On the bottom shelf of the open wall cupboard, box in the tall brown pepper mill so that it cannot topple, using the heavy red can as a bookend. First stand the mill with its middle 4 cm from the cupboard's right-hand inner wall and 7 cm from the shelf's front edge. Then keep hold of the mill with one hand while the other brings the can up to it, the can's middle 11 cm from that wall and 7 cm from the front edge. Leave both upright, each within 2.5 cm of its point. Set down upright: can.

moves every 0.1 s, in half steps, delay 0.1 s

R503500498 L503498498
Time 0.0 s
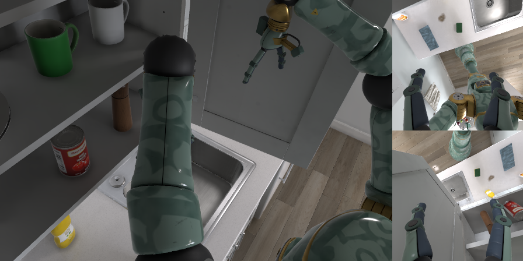C546 R543593386500600500419500441083t500451596i500549597e595581366 L498602339500600500581500559083t500550596i500451597e504583280

R505504497503498505500 L503504498504500502500
R505510497508496509500 L503512498510500508500
R502522499516496516500 L503524498518500512500e478520474
R497536499520494523500 L498538497523502516500e465534466
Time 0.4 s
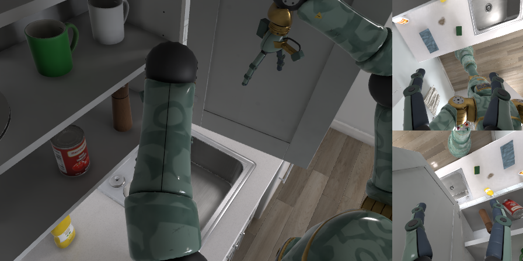C546 R543595386496600504420499440083t500450596i500549597e598580366 L497604339496600505581500559083t500550596i500451597e503584278

R486548504522492526500e551508526 L488554501527502518500e455548462
R474558508525490527500e537516530 L478564503529502519500e449560464
R460564512526490528500 L468568507531502520500e447570468
R450564515525490529500 L460570508531502520500e451576473
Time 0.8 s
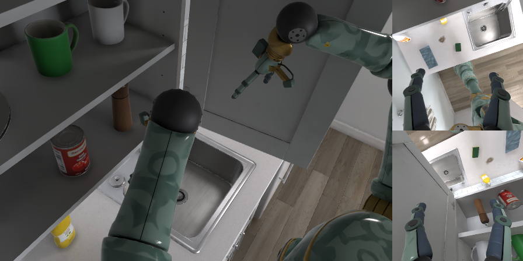C546 R538606387476595521425495435083t500450596i500549597e608581370 L493616339484595525582499557083t500550596i500451597e494594270

R441562516523490528500 L455568509529502519500e456582477
R436560519525490527500 L450566512529502519500e462584480
R431556522525492527500 L445562515529502522500
R426554526523492528500 L443558519529502522500
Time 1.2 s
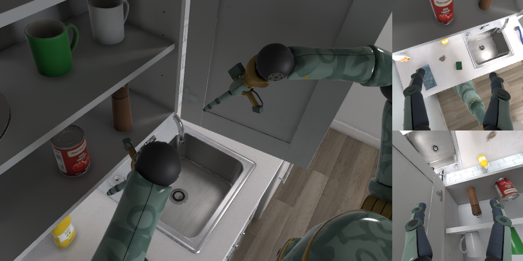C546 R524619392456583535431493428083t500450596i500549597e607584373 L482631343471584546583498556083t500550596i500451597e484611264

R422552528525490529500 L441556523528502520500
R422546531526490528500 L440552526529502519500
R422542531525490527500e437534518 L441546530531502520500
R424536530523490528500e443560541 L443540534531500520500
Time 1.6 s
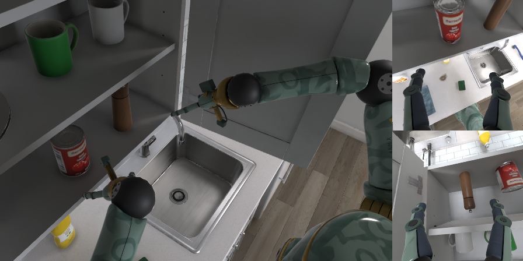C546 R506630399438565545437494422083t500450596i500549597e596586374 L468643348461567563584498554083t500550596i500451597e482623260

R426530530525490529500e454596567 L446532539528500520500
R433524533526490528500e459618571 L453524541528502520500
R446516534526492528500e466618557 L464518539529502522500
R459508525526492528500e475604538 L472510531531502520500
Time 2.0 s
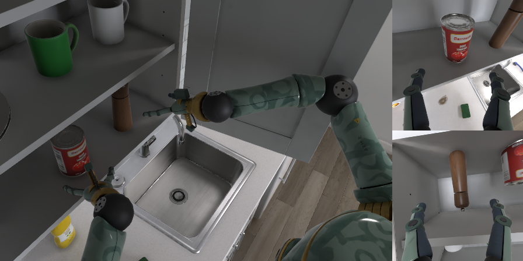C546 R489636405424543549444496417083t500450596i500549597e586604386 L456649357453546575585499553083t500550596i500451597e480628261

R474502515522492526500e483586526 L483502521527502518500
R488500508518494519500e492568517 L493500512519502514500
R498500504512496511500 L499498506511500509500
hold
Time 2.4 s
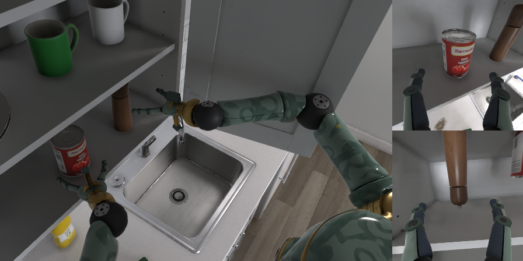C546 R483637409416522550449500414083t500450596i500549597e583623393 L452650362450528582585500552083t500550596i500451597e479631263

R504498499501500502500 L503496501501500502500
hold
R503498498t500501500i500499500 L504498499
R497498502t500505500i500495500 L500500507
R484498508e476520492 L491504523
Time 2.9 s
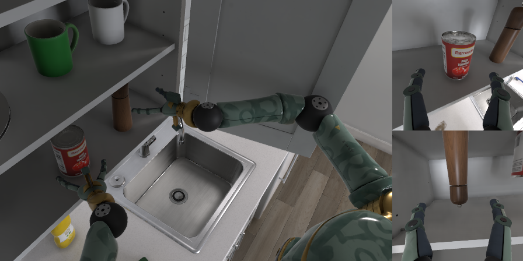C546 R483637409416521550449500414083t500451596i500549597e583625393 L452650362450526582585500552083t500550596i500451597e479631263

R465498519t500505500i500496500e457530483 L477508544e487506552
R445498532i500499500e437530468 L463508566e486506572
R440498536t500510502i500484502e429528456 L459506571e489504580
R447498533t500501500i500498500 L466500564e493506572
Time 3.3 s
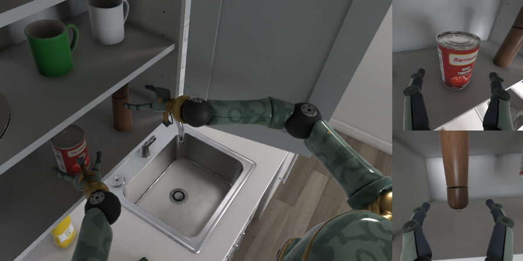C546 R475637413416521550449500414076t500457597i500544597e575629389 L446652371450526582585500552083t500550596i500451597e477632273

R465498523t500512501i500480501 L478498546e497506557
R482496512t500497499i500502499 L489496527e501496540
R496496505i500506499 L496496512
Ri500511498
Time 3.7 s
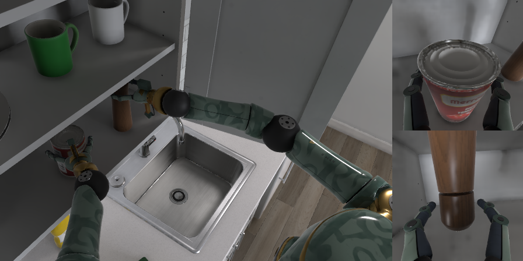C546 R464637419416521550449500414055t500465598i500531599e563631380 L440653382450526582585500552083t500550596i500451597e476632285

Rt500497499
hold
hold
hold
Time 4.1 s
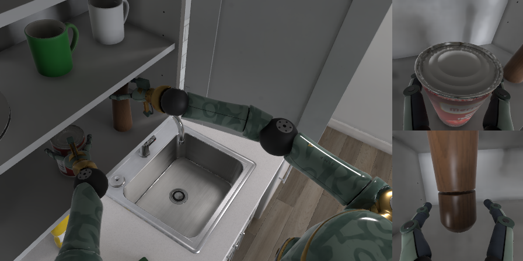C546 R464636420416521550449500414072t500458597i500541597e561631378 L439652383450526582585500552083t500550596i500451597e476632286

L506498498
L508496497
L508496497
hold
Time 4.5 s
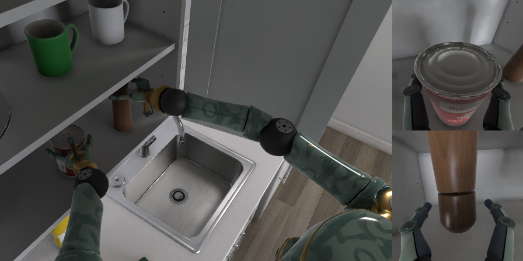C546 R464636420416521550449500414072t500458596i500542597e561631378 L440652382450526582585500552083t500550596i500451597e476632285

hold
Rt500501500i500499500 Lt500499500i500501500
R513498494t500513500i500488500 Lt500495500i500505500
R514498493
R516498494i500488500 Lt500495500i500505500
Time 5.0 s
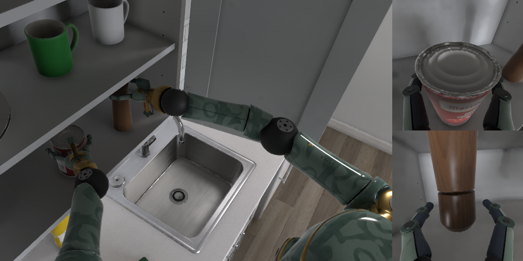C546 R464636419416521550449500414061t500465597i500536597e562631379 L440652382450526582585500552082t500547597i500454597e476632285

Rt500504500i500490500 Lt500496500i500504500
Rt500503500i500495500 Lt500496500i500505500
Rt500503500i500495500
Ri500499500 Lt500497500i500499500
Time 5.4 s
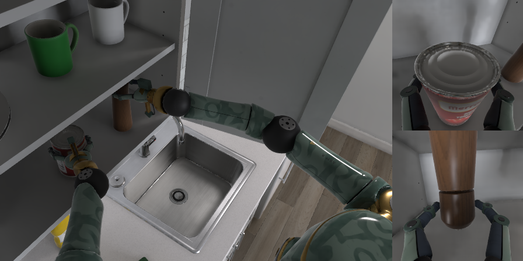C546 R465636419416521550449500414045t500472597i500527597e563631380 L440652382450526582585500552072t500541597i500458597e476632285

Rt500507499i500480495 Lt500496501i500509501
Rt500520495i500464484 Lt500481501i500531499
Rt500529489i500456472 Lt500468497i500550488
Ri500460477 Lt500463494i500554483
